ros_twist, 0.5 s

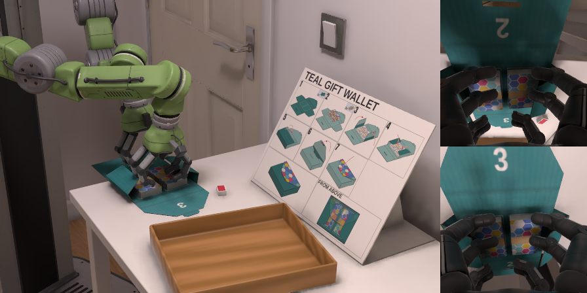R 488 -20 33, -16 -2 -99, -33 -94 7, 44, tips 18 -30 131, 18 30 130, -18 30 131, -18 -30 131. L 402 37 34, 16 3 -99, 32 94 9, 43, tips 18 30 131, 18 -30 131, -18 -30 130, -18 29 131. Base. Camera 1469 -1051 747, -56 72 -41, 79 61 -1

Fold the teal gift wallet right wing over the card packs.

right_twist: {linear: {x: 0.003, y: 0.008, z: -0.030}, angular: {x: 0.09, y: -0.03, z: 0.00}}
right_gripper: {position: 0.044}
right_thumb: {thumb_x: 0.000, thumb_y: 0.000, thumb_z: 0.000}
right_index: {index_x: 0.000, index_y: 0.000, index_z: 0.000}
right_middle: {middle_x: 0.000, middle_y: 0.000, middle_z: 0.000}
right_ring: {ring_x: 0.000, ring_y: 0.000, ring_z: 0.000}
left_twist: {linear: {x: 0.003, y: 0.010, z: -0.029}, angular: {x: -0.01, y: 0.01, z: 0.00}}
left_gripper: {position: 0.044}
left_thumb: {thumb_x: 0.000, thumb_y: 0.000, thumb_z: 0.000}
left_index: {index_x: 0.000, index_y: 0.000, index_z: 0.000}
left_middle: {middle_x: 0.000, middle_y: 0.000, middle_z: 0.000}
left_ring: {ring_x: 0.000, ring_y: 0.000, ring_z: 0.000}
cmd_vel: {linear: {x: 0.000, y: 0.000}, angular: {z: 0.000}}
